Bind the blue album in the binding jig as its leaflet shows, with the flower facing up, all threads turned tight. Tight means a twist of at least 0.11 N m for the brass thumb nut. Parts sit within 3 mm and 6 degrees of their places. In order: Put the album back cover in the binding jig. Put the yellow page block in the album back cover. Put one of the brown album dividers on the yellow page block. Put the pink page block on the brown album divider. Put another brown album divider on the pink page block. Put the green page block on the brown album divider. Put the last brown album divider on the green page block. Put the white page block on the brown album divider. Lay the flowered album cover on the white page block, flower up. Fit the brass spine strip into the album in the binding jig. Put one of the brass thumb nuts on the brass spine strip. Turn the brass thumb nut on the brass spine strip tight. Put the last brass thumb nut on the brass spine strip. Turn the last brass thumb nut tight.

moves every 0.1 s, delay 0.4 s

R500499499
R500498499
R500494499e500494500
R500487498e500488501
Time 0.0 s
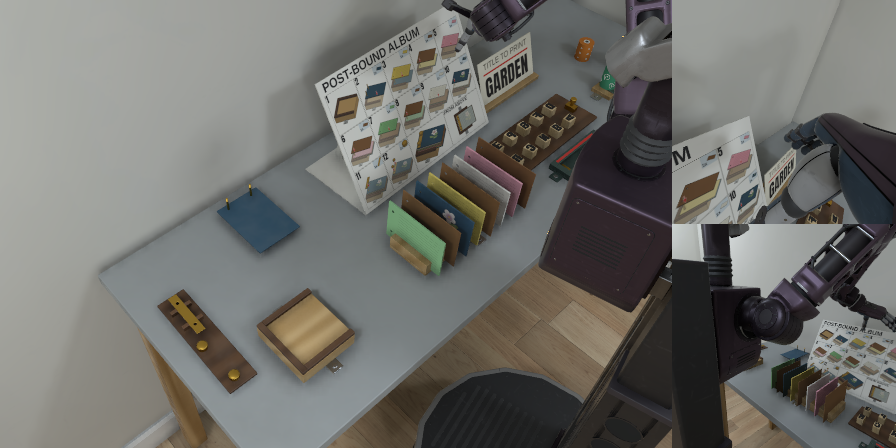C551 R564700538476589540553477582081t513490603i518589604m503590605r489590602l476588586e615627499

R499481498e500481501
R499477499e501479500
R500472499e503476498
R500473499e503477499
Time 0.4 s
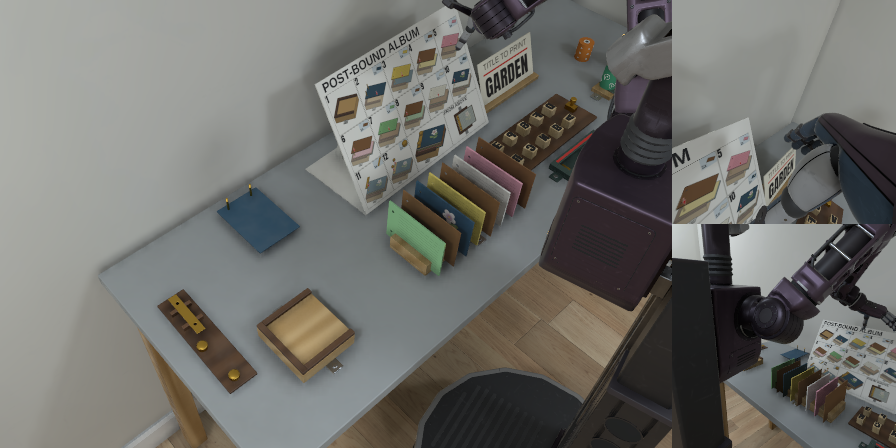C551 R564697538476589540553477582081t513490603i518589604m503590605r489590602l476588586e616624498

R500477499e501478500
R500479499e500479501
R500477499e501478500
R499478498e500479501
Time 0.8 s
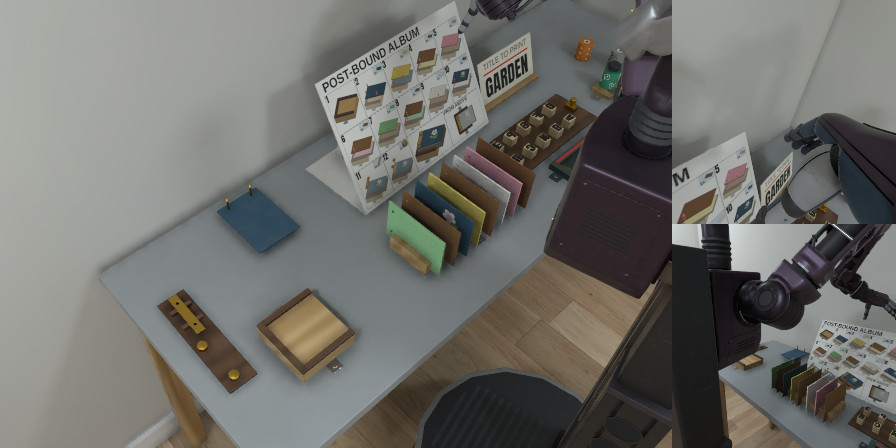C551 R564686538476589540553477582081t513490603i518589604m503590605r489590602l476588586e616614498

R499478498e500479501
R500478499e500479500
R500478499e501479500
R500479499e500479501
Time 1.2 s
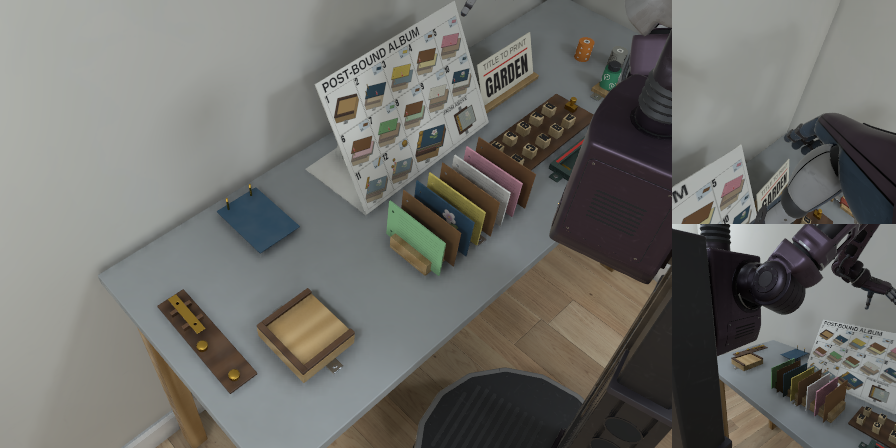C551 R564677538476589540553477582081t513490603i518589604m503590605r489590602l476588586e616605498

R500477499e500478501
R500476499e500477500
R499477498e501478500
R499479498e500479500
